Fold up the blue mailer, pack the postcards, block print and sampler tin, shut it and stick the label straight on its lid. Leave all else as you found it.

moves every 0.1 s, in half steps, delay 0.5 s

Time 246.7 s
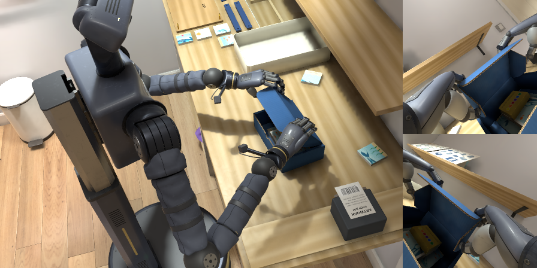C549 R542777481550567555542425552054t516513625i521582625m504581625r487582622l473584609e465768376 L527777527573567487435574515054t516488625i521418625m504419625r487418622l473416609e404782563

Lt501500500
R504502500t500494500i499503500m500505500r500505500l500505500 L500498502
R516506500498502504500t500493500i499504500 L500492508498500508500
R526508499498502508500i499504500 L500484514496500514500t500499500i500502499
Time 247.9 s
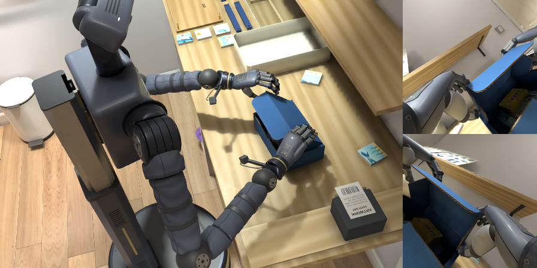C549 R544783480554562556538422550066t515505624i521587625m504586625r487587622l473589609e459772379 L523776529572568486434573515053t515488625i521420625m504419625r487418622l473416609e400782565

Rt501496500i500501500m500501500 L503480470500502520500
R504508502t500494500 L515486458502502520500
Rt500493500i500502500 L525492433504500520500
Rm500501500 L532498417504500518500
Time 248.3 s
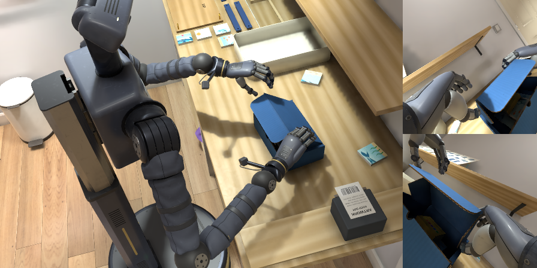C549 R544786480554562556538422550054t515515624i521584625m504584625r487582622l473583609e458772380 L517765528559579483423562516053t515487625i521419626m504419625r487418622l473416609e404777573

Rt501493501 L531504425502500512500
L525510447502500506500e543492473
Rt500492500i500501500 L517518468e526486499
Rt500492500 L514520480e512494500
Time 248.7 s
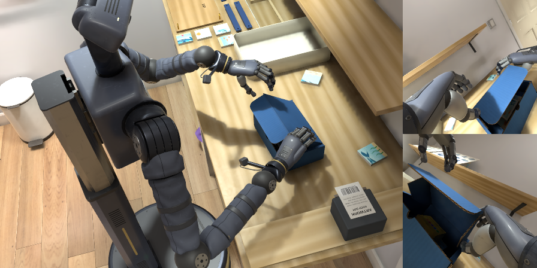C549 R544786480554562556538422550054t515515624i521584625m504584625r487581622l473583609e458773380 L517762520547587483415549517053t515487625i521419626m504419625r487418622l473416609e416774574

Rm500501500 L510512490e502500496
Le500502498
hold
L500502502
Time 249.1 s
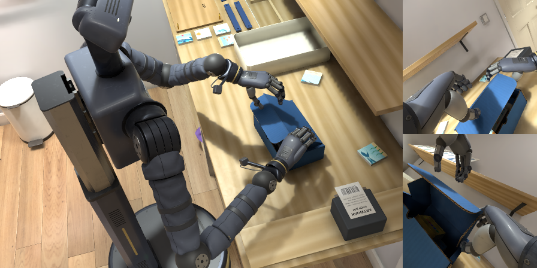C549 R544786480554562556538422550055t515515624i521586625m504585625r487581622l473583609e458773380 L523763505540590485411542518053t515487625i521419626m504419625r487418622l473416609e431773564

hold
hold
hold
Rt500492500 L504502502
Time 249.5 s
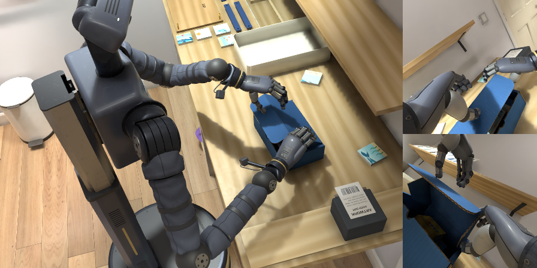C549 R544786480554562556538422550056t515515624i521586625m504586625r487581622l473583609e458773380 L524765503540590485411542518053t515487625i521419626m504419625r487418622l473416609e432772563

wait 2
L502504500
R502512502 L500516500
R502514502 L500530500
R504516502 L504538502t500501499
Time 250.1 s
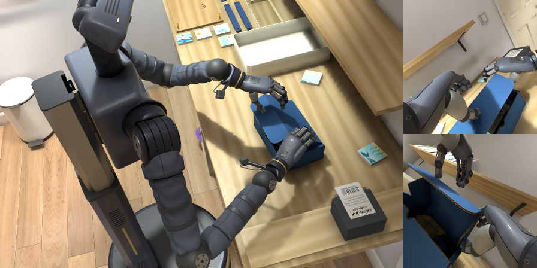C549 R544786480554562556538422550056t515515624i521586625m504586625r487581622l473583609e458773380 L524766504540590485411542518053t515487625i521419626m504419625r487418622l473416609e432772563

R504518502t500496501i500496500m500496500r500498500l500498500 L508544504500498500500t499501499
Rr500496500l500496500 L516546506
L520546506t499501500
L516548506t499501500
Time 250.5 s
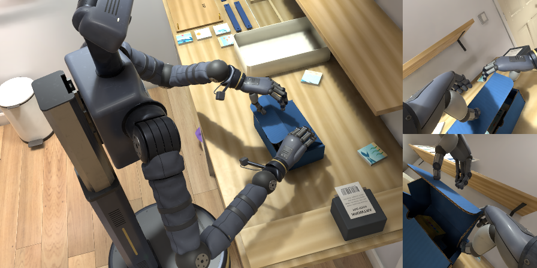C549 R544786480554562557538422550056t515515624i521586625m504586625r487581622l473583609e458773380 L524768503540590485411542518053t515487625i521419626m504419625r487418622l473416609e431773563

Rt500489500i500503500m500503500r500503500l500501500 L508548504
Rt500486500m500504500r500509500l500509500 L502548502
Rt500484500r500509500 L502542502t498499500
Rt500482500 L502528502t497497500i501501499
